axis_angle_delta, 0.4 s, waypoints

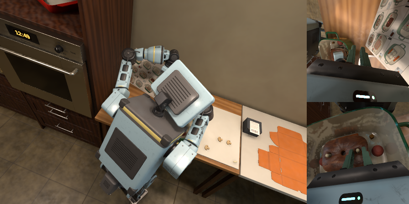R 313 52 960, -66 -28 -70, -39 92 -1, 24. L 457 236 1114, -31 5 -95, 94 16 -30, 15. Base. Camera -431 -294 2081, 54 34 -77, 67 -73 15

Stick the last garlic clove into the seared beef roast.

right position: 0.0 0.0 1.2; rotation: 0.33 -0.93 -0.13 0.4; gripper: 2.4
left position: 0.1 -0.1 0.0; rotation: -0.92 -0.06 0.39 0.5
base: 0.0 0.0 0.0
